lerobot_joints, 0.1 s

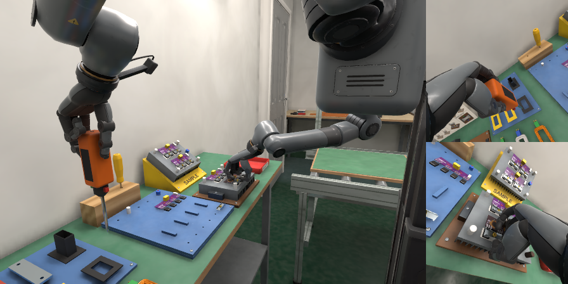R joints -9 30 -44 114 -16 -65 61, 428 -134 43, 0 2 -100, 99 -10 0, 12, tips 17 26 108, 26 65 109, 6 44 75, -13 40 67. L joints 73 115 -90 115 -94 36 -152, 484 389 290, -3 -2 -100, -100 -9 3, 35, tips 15 -21 123, 26 -71 124, 6 -73 124, -14 -43 57. Torso joints 807. Base. Camera 39 665 414, 51 -82 -24, -85 -52 -2
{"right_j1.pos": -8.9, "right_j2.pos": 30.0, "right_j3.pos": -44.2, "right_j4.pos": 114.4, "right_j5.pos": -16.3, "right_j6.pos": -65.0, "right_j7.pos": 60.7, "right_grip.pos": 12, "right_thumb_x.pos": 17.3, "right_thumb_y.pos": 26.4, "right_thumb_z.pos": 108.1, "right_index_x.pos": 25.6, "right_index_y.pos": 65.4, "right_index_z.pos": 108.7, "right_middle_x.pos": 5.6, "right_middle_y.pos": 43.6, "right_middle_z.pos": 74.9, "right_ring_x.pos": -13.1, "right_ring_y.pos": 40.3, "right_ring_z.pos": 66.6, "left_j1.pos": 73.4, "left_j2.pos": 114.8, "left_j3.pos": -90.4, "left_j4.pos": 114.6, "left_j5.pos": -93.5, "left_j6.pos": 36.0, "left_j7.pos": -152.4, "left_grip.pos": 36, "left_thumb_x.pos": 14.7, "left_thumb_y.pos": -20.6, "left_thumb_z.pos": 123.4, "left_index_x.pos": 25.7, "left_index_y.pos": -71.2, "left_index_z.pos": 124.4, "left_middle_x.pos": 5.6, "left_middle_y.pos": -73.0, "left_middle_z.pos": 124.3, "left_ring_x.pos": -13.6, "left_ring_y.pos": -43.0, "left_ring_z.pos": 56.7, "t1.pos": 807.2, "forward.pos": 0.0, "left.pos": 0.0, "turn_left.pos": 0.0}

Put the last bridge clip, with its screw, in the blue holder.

{"right_j1.pos": -8.9, "right_j2.pos": 30.0, "right_j3.pos": -44.2, "right_j4.pos": 114.4, "right_j5.pos": -16.4, "right_j6.pos": -64.9, "right_j7.pos": 60.7, "right_grip.pos": 11, "right_thumb_x.pos": 17.3, "right_thumb_y.pos": 28.0, "right_thumb_z.pos": 107.6, "right_index_x.pos": 25.8, "right_index_y.pos": 64.4, "right_index_z.pos": 108.7, "right_middle_x.pos": 5.6, "right_middle_y.pos": 43.6, "right_middle_z.pos": 75.0, "right_ring_x.pos": -13.3, "right_ring_y.pos": 39.9, "right_ring_z.pos": 66.1, "left_j1.pos": 73.5, "left_j2.pos": 114.9, "left_j3.pos": -90.3, "left_j4.pos": 114.7, "left_j5.pos": -93.5, "left_j6.pos": 36.1, "left_j7.pos": -152.4, "left_grip.pos": 21, "left_thumb_x.pos": 23.4, "left_thumb_y.pos": -71.9, "left_thumb_z.pos": 98.6, "left_index_x.pos": 23.8, "left_index_y.pos": -43.2, "left_index_z.pos": 114.5, "left_middle_x.pos": 5.6, "left_middle_y.pos": -46.4, "left_middle_z.pos": 113.3, "left_ring_x.pos": -13.5, "left_ring_y.pos": -43.0, "left_ring_z.pos": 56.7, "t1.pos": 807.3, "forward.pos": 0.0, "left.pos": 0.0, "turn_left.pos": 0.0}
